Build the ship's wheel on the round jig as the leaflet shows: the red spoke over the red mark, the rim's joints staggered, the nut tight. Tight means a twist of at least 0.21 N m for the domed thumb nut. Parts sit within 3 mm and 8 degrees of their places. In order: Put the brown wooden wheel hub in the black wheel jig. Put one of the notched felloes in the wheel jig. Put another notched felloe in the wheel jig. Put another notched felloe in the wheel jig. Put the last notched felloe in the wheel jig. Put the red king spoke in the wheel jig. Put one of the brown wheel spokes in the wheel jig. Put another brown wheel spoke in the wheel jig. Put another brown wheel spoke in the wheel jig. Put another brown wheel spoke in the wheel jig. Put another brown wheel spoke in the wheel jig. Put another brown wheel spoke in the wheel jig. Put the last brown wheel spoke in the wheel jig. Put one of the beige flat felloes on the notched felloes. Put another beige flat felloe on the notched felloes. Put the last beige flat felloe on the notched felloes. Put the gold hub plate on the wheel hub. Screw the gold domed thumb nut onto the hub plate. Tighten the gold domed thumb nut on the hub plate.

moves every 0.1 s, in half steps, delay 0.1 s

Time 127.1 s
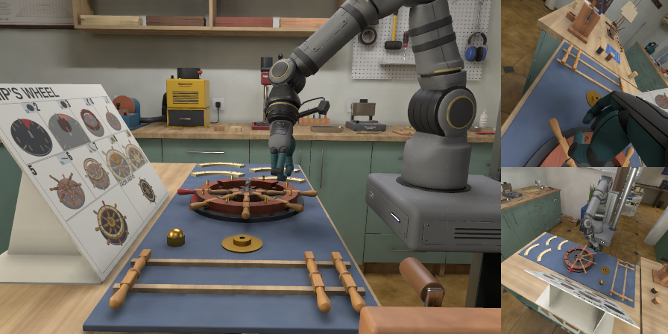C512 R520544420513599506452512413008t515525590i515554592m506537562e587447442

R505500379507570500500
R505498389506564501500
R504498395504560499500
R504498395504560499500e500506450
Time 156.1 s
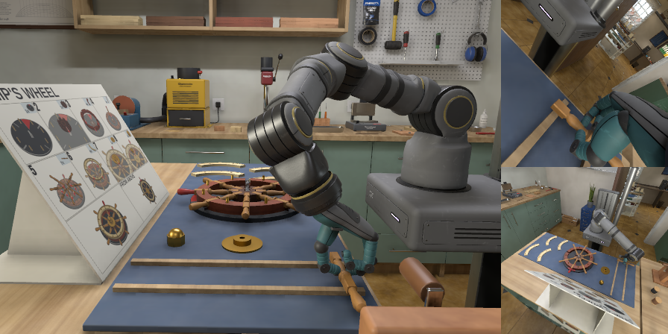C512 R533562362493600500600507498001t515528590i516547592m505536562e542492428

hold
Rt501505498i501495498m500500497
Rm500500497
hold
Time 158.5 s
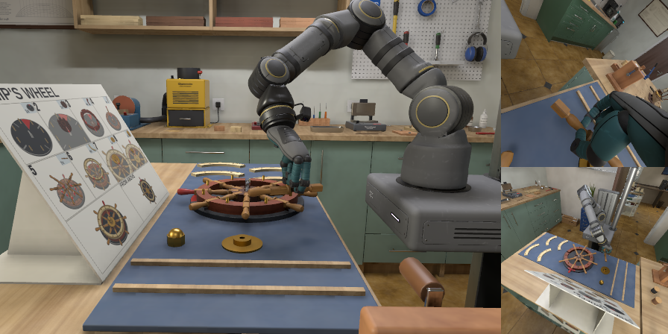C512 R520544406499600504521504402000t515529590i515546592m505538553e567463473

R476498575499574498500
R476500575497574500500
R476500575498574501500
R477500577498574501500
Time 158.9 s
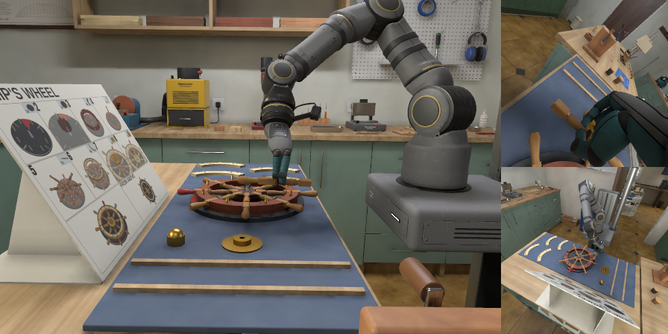C512 R516544417501600503483503402000t515529590i515546592m505538553e575459475

R477500577500572500500
R477500579500572500500
R475500581498574501500
R475498583498574501500
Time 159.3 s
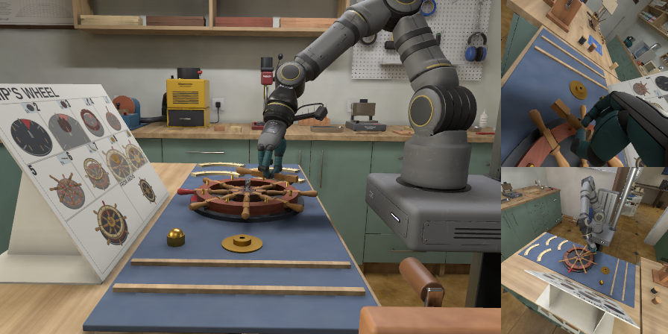C512 R512544432502600501439502421000t515529590i515546592m505538553e587453473

R475500583498574501500
R472500587500574500500
R470502591501574502500
R470506597500574503500
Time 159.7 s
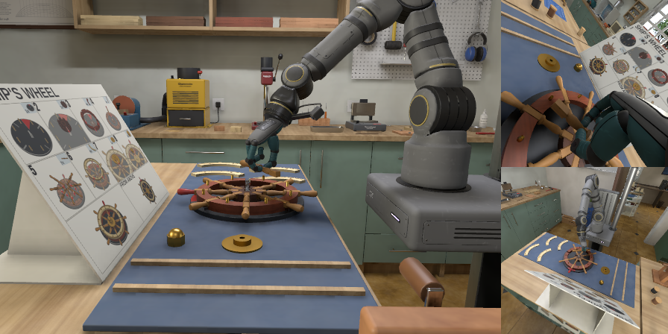C512 R507544446502600500411502455000t515529590i515546592m505538553e590450467

R470514601500572503500
R471528596500566503500
R473540582501556502500
R482546553501540502500
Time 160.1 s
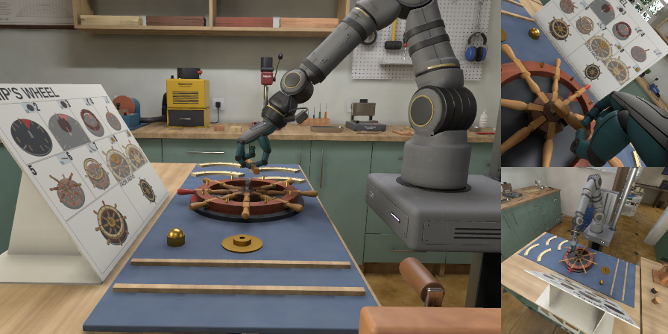C512 R503548462501600498400500493000t515529590i515546592m505538553e587449464

R490544530503526500500
R498532511
R500518503
hold
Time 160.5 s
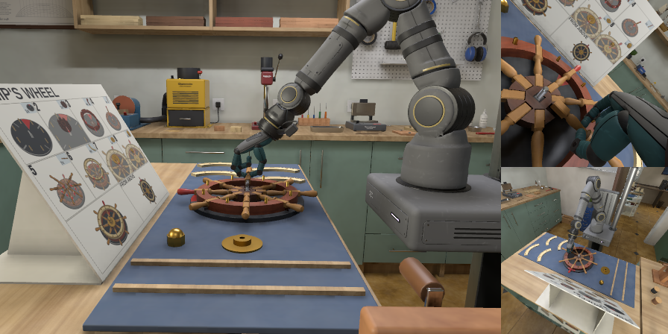C512 R501554466500600499400500504000t515529590i515546592m505538553e582451464

R500500500500500500500
hold
hold
hold
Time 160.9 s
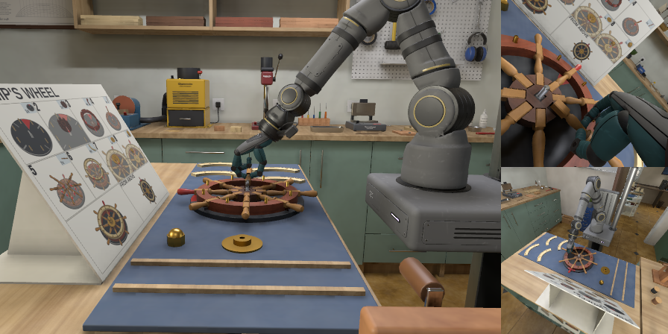C512 R501554466500600499400500504000t515529590i515546592m505538553e582451463

R498500501
R498502501
R497504500500498507500
R496506498501496512500
R497506500501496512500
R497506500500498507500
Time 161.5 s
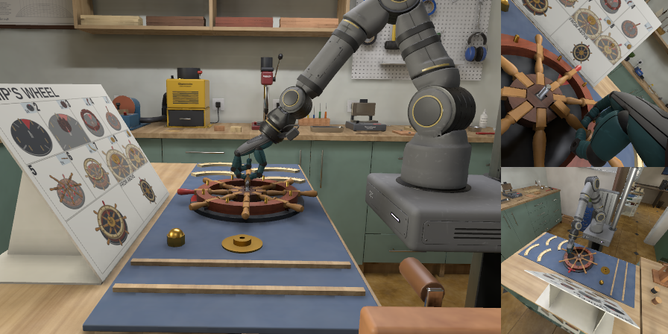C512 R501555466495600500400495503000t515529590i515546592m505538553e582452467

R499506498
R499506498
R500504500
hold
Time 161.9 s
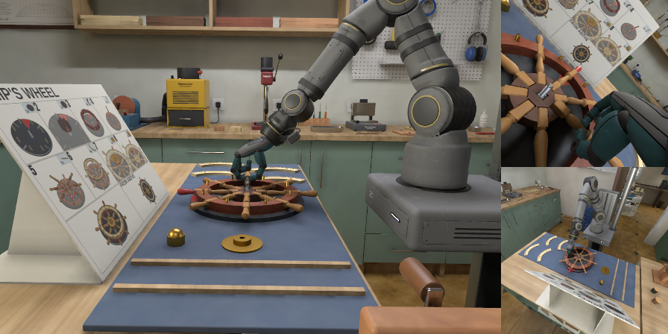C512 R501556466494600499400494503000t515529590i515546592m505538553e582452469

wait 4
R499502498
hold
hold
hold
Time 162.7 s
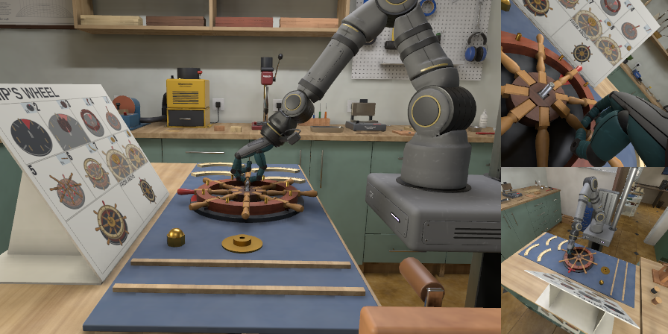C512 R501556466494600499400494503000t515529590i515546592m505538553e582453469

hold
R498502501
R498506501498500501500
R498510501
R500510500
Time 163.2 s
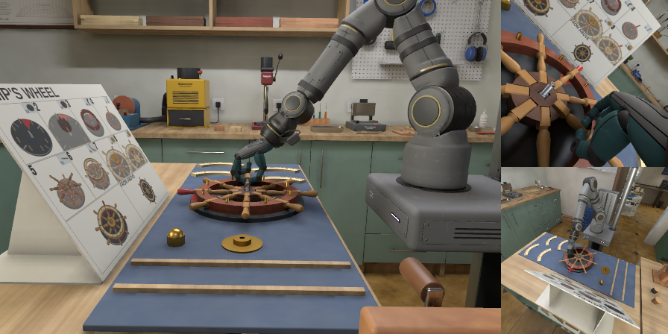C512 R501557466494600499400494503000t515529590i515546592m505538553e581453469

R500510500
R500510500
hold
hold
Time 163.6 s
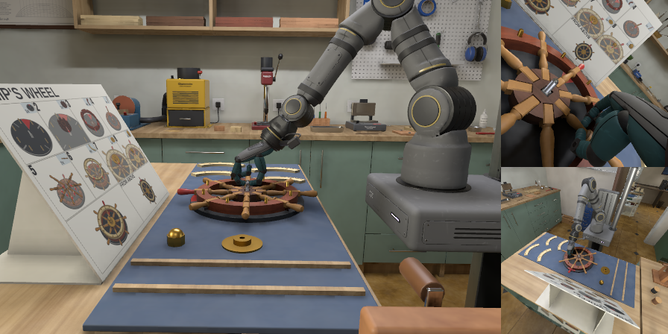C512 R501559466493600499400493503000t515529590i515546592m505538553e581454471

hold
Rt501503499i501497498
Rt500500501i500499500
Rt500499500i500501500
Rt500498500i500502500
Rt500497500i500502500
Rt500497500i500503500
Rt500494501i499507500m500499503
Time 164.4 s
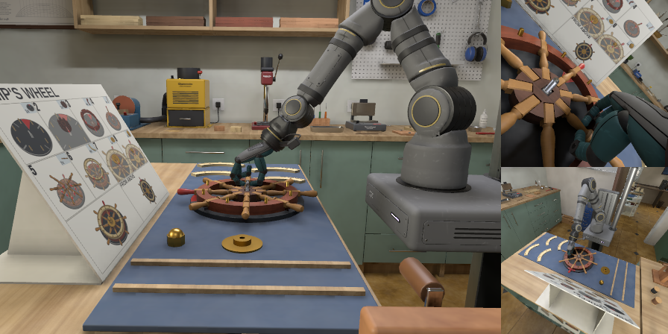C512 R501559466494600499400494503004t515527590i515549592m505538553e580454471

Rt500497500m500499506
R498500501498500501500t500499500i499503500m500499506
Rt500501500m500500505
R500492503t500501500m500500504
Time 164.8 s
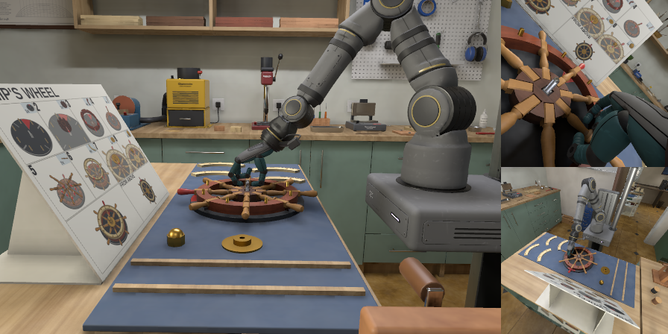C512 R501559466493600498400493503009t515524590i514555592m505536559e580454471

R500476503
R501456502
R500436500
R500438500
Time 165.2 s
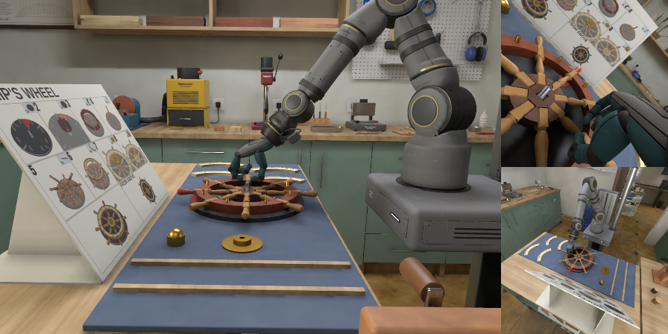C512 R501553466493600498400493503008t515524590i515554592m505536562e584452469

R500458500
hold
hold
hold
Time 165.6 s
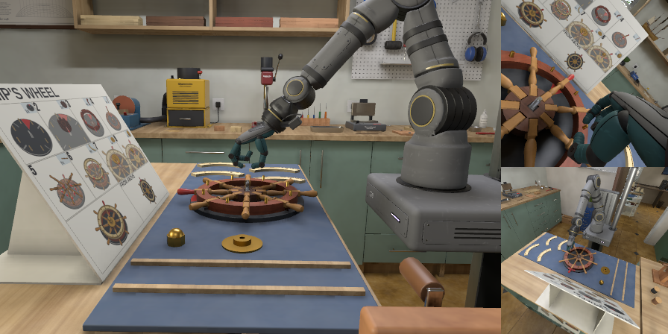C512 R501548466493600498400493503008t515524590i515554592m505536562e588450466

R498500501
Rt500498503i500504504m500500504
Rt500489511i498514512m499504519
Rt500477514i500527513m498523537
Rt500472509i502526507m498544537
Rt499477503i502518500m498544523
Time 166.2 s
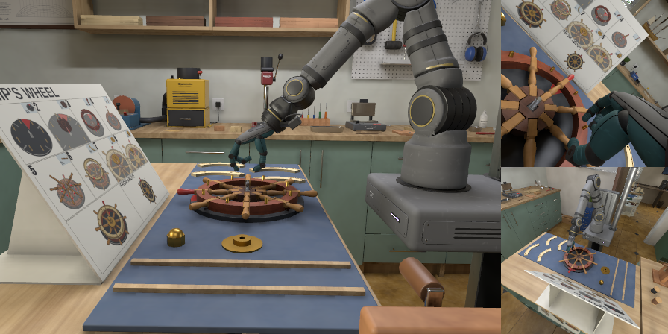C512 R501548466493600498400493503040t515508603i513576606m504547592e588450466

Rt498487499i504509498m500531507
Rt498494499m501516500
hold
hold
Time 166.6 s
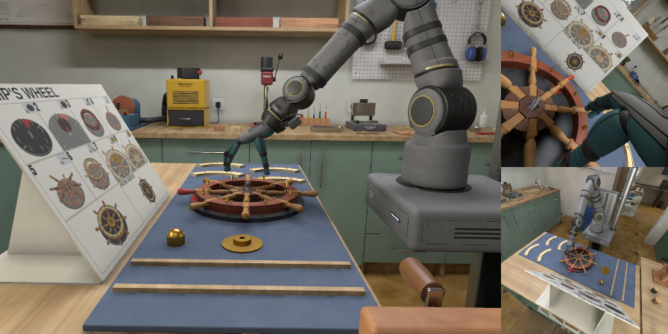C512 R501548466493600498400493503080t513491604i517588604m503586606e588450466

Rt500499500m500502500
R501496504500498500500t500503501i500491501m500496500
R505488516502494499500t500509501i500486501m500490500
R512480533502486499500t500512501i500485501m500488500
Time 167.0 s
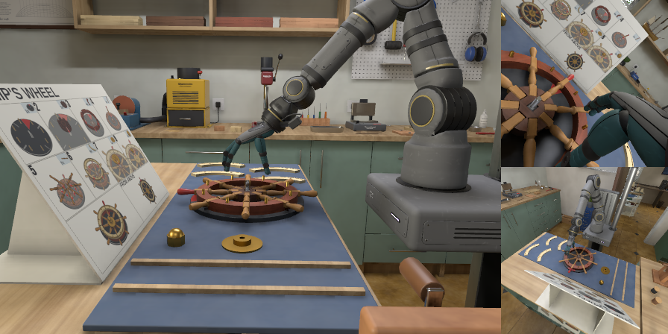C512 R501547466493600498400493502077t513493604i518581605m504585605e588450466

R522478561500474497500t500512500i500486500m500488500
R533482585500460497500t500511500i500487500m500488500
R540486608500446497500t500511500i500495500m500488500
R544492617502434499500t500511500i500495500m500490500e561572614
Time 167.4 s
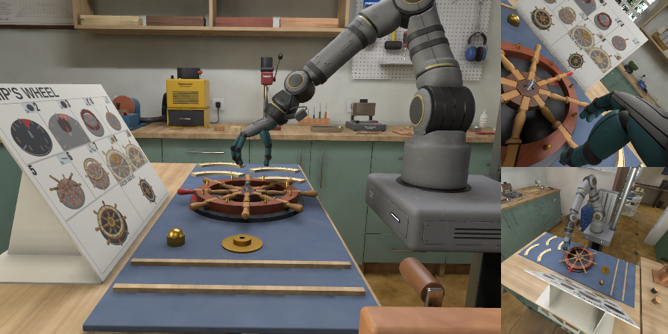C512 R506544478495600498402495481047t513508605i518566605m504569605e597455480

R545496618502428499500t500507500i500495500m500499500
R544500614500426497500t500499500i500499500m499500500
R543500610502428496500t500502500i500499500m500498500
R543502605502428496500t501512498i500493499m500494499
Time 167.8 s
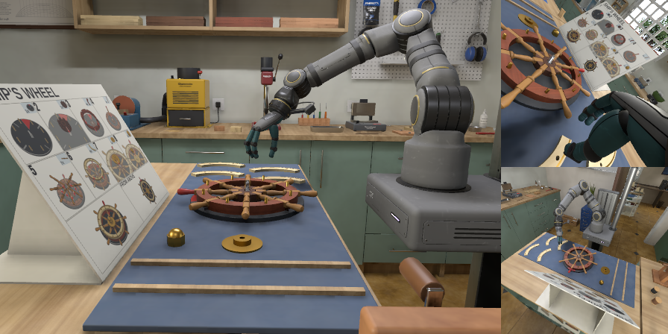C512 R512543496496600497415495447039t513513605i518563605m503566605e603465493

R543504605505428496500t500501500i500500501m500499500
R542506608505426496500t500499500i500502500m500499500
R544514614505426496500
R543526612503430498500t500499500
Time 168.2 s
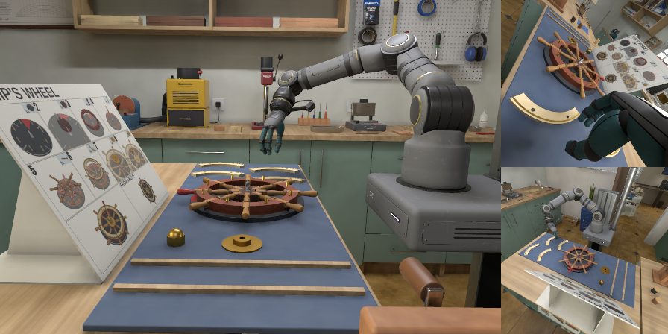C512 R521544517499600498450498414034t513516604i518563605m504563605e598481504

R538544596503440498500
R528558571503454498500
R515558541503470498500
R504548519503482498500
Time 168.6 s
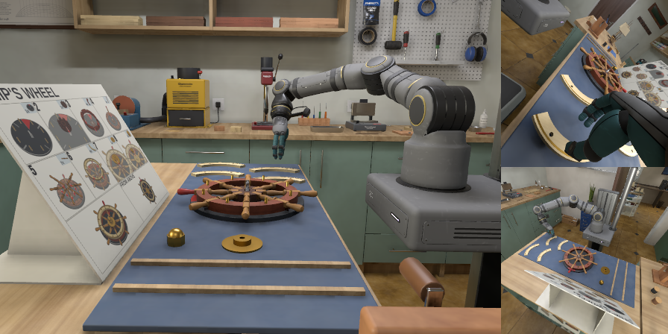C512 R527553531500600498477498403035t513516604i518563605m504563605e588493507

R498530504
hold
hold
hold
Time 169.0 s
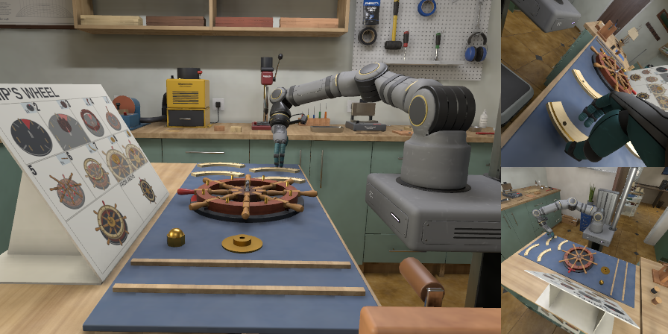C512 R527557532500600500481500402035t513516604i518563605m504563605e587496508

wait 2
R500506500
R500516500
R499524498
R499524498
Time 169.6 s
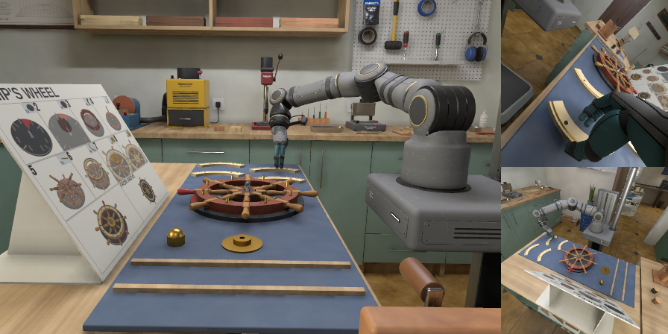C512 R527558532500600500481500402035t513516604i518563605m504563605e586496508

R499516498
hold
hold
Rt500503500i500498500m500498500
Rt500505500i500496500m500495500
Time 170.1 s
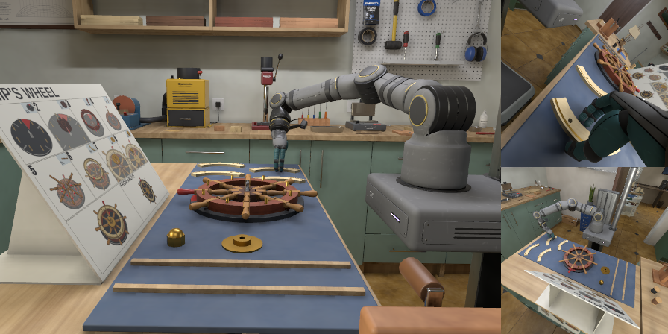C512 R527560531500600500481500402034t513516604i518563605m504563605e586497508

hold
Rt500505500i500496500m500495500
Rt500505500i500496500m500495500
Rt500506500i500496500m500495500
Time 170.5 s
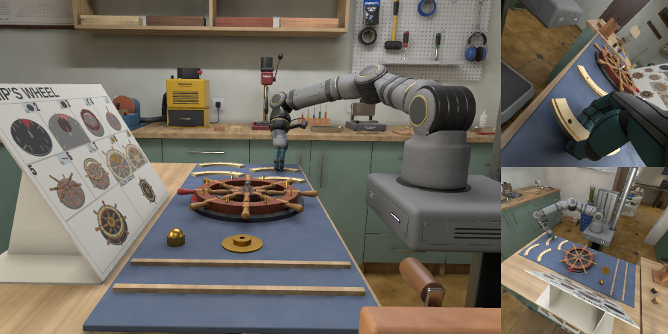C512 R527560532500600500481500402027t513517605i518558605m504556605e586497508

Ri500496500m500495500
Rt500507499i500496500m500495500
Rt500508499i500496500m500495500
Rt500504499i500496500m500501500
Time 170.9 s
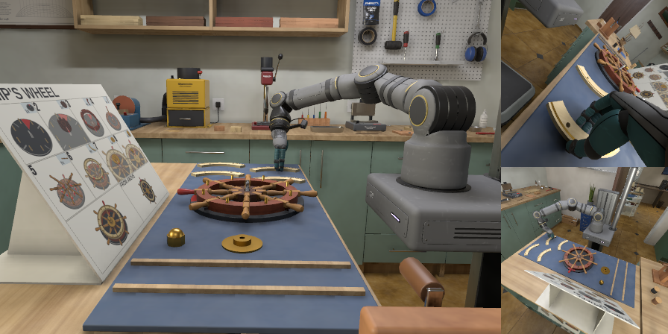C512 R527560532500600500481500402022t513518605i518554605m504552606e586497508

Ri500496500
Ri500495500
Rt500507499i500499499m500497499
Rt501512498i500497498m500495499
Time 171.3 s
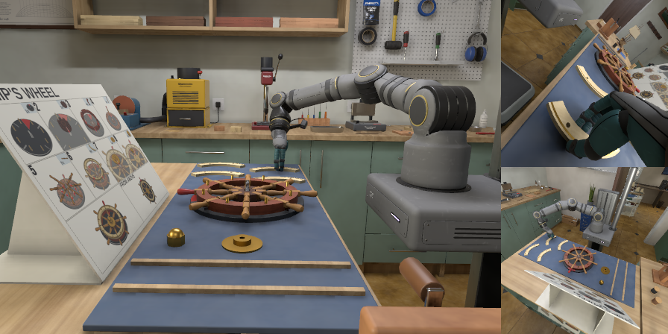C512 R527560531500600500481500402021t513518605i518551606m504553605e586497508

Rt501517496i499494497m500494498
Rm500496499
hold
Ri500493498
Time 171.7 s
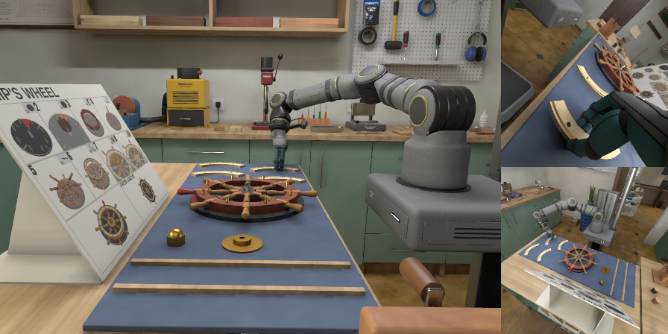C512 R527560532500600500481500402019t513519605i517551605m503551605e586497508

Rm500496498
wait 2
R498484497
R496466495
R481440487498510501500
R463426473500522500500
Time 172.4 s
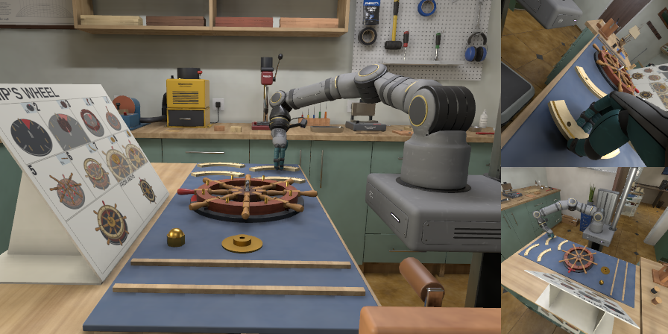C512 R527557531500600500481500402019t513520604i518551605m503552605e587495507

R442428441500540500500e523444488
R426440410500554500500e535434484
R424462387498564501500
R427478380498570501500
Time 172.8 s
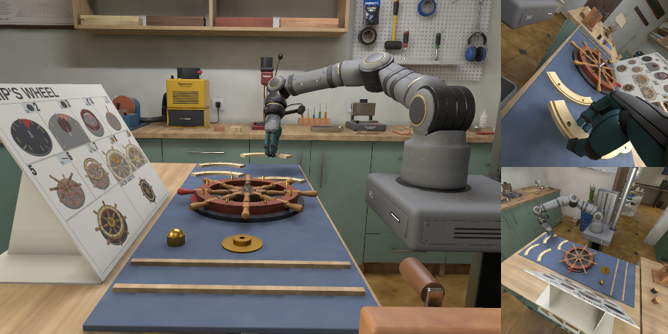C512 R517546521500600500458501409019t513520604i518551605m503552605e591484505

R436490383498572501500
R445496389498574501500
R454498394498574501500
R461500397498576501500
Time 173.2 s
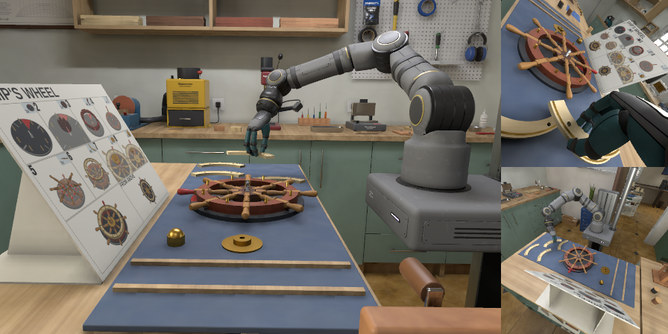C512 R507544504501600500429501430019t513520604i518551605m503552605e594475500

R468500399500574503500
R475500402500574503500t501514497m501495498
R482502404500574500500
R487502408500572500500
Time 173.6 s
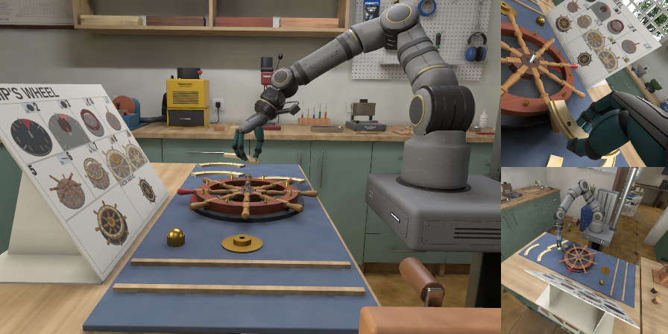C512 R502544487500600500406500467019t513520604i518551605m503552605e593460487

R493500423500560500500
R498496440500548503500
R501496454500538503500
R501498457500534500500
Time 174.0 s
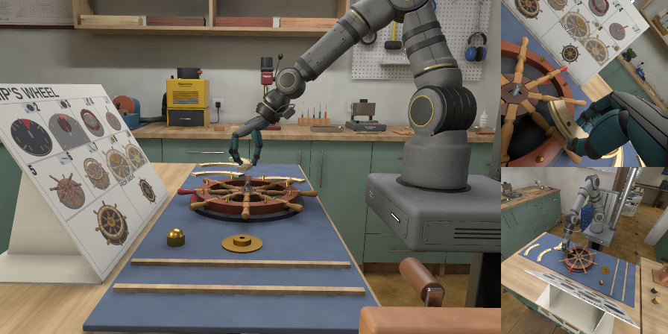C512 R500545472500600499400500506019t513520605i518551605m504552605e587449462

R501498457500532500500
R502498456500530500500
R505496456500530500500e505494449
R506496458500530500500
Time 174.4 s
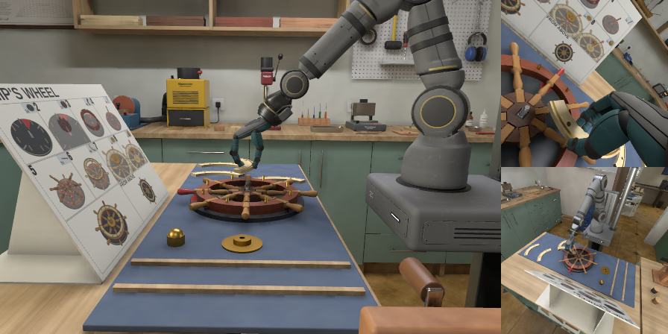C512 R501545466500600500403500523019t513520605i518551605m504552605e586447452

R506498458500532500500
R512498442500542500500
R519500419500556500500
R530500396500568500500
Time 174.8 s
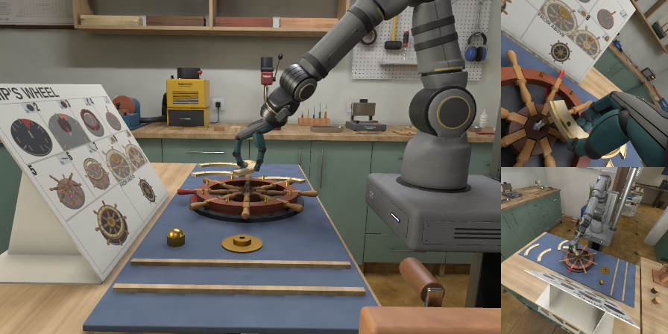C512 R502544458500600499408501540019t513520605i518551605m504552605e587447446

R538500380500572503500
R544504381500566500500
R547508391500554500500
R538516417499540498500
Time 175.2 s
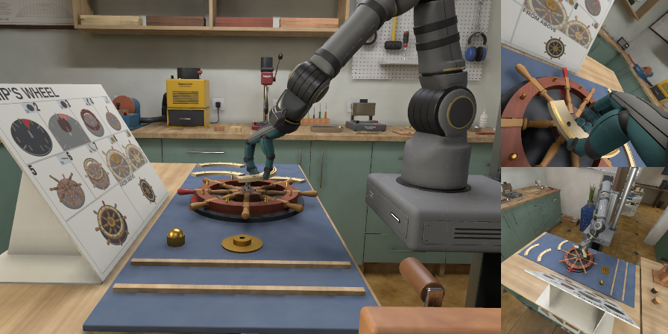C512 R509544437499600500434500575019t513520605i518551605m504552605e585448439

R527524445499526498500
R514522472
hold
hold
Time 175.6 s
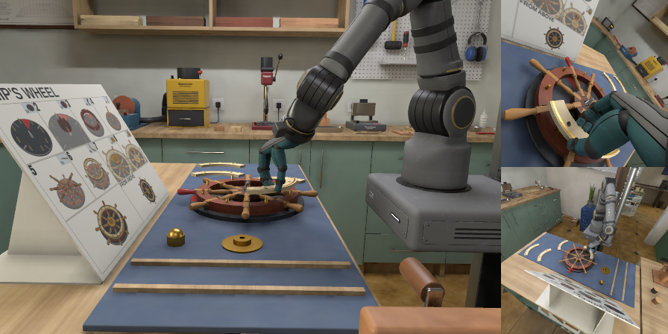C512 R513548427500600500446500584019t513520605i518551605m504552605e582449436

R501500502500500500500
hold
hold
R500502503
R500506503502502499500
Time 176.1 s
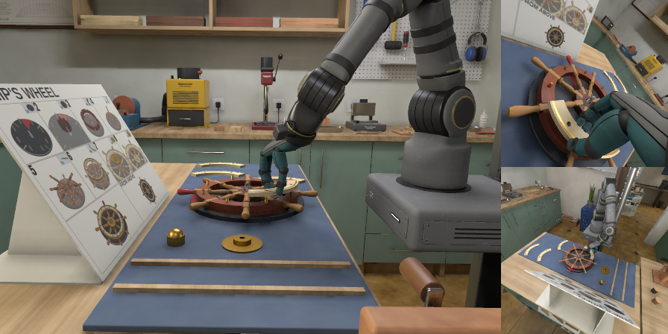C512 R514548427499600500446500584019t513520605i518551605m504552605e582449436

R500510503503504498500
R500510503
R500510503
R500510503
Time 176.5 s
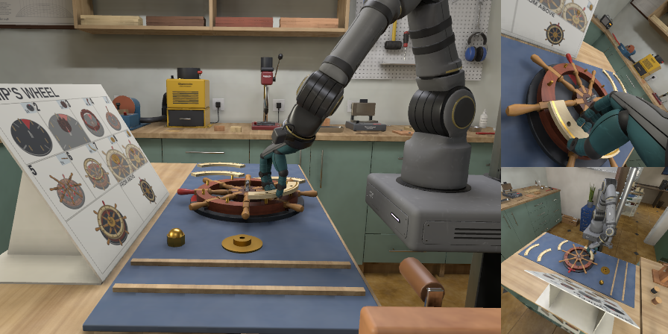C512 R514550428500600501447499585019t513520605i518551605m504552605e580450435

R498512501
R498512501
R498510501
R500510503
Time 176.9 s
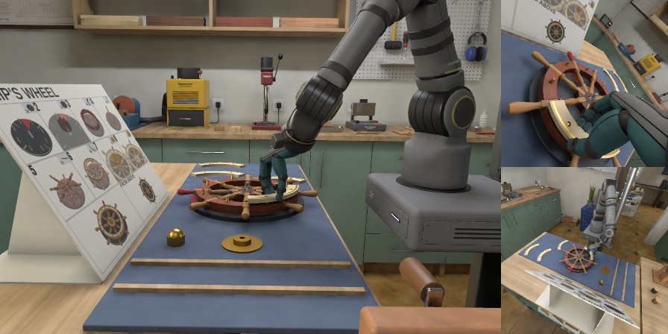C512 R514552428500600501447499585019t513520605i518551605m504552605e578450434

R500508503
R500506503
hold
hold
hold
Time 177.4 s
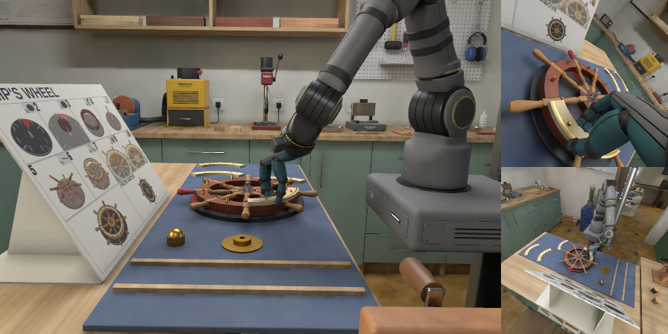C512 R514553428500600501448499585021t513518605i518552605m504552605e578451434

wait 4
Rt501510498i500494498m500496499
Rt500503500i500498500m500499500
Rt500499500i500501500m500501500
Rt500499500i500501500m500502500
Rt500499500i500502500m500503500
Rt500498500i500503500
Rt500495500i500508500m500509501
Rt500495499i500509500m500513501
Rt500498499m500514501
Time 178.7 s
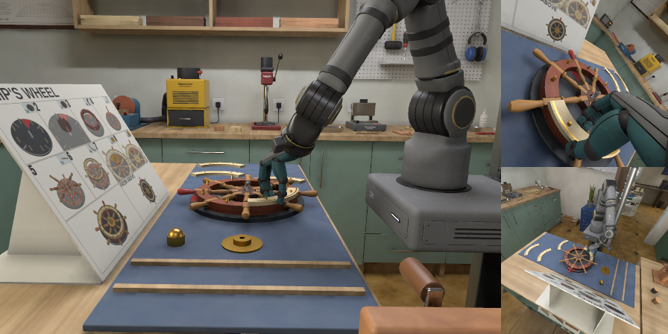C512 R514553428500600501447499585028t512515605i518558605m504555604e578451434

Rt500501500m499512501
R498498501m499503500
R500482500m500498500
R501466504t500501500m500496500
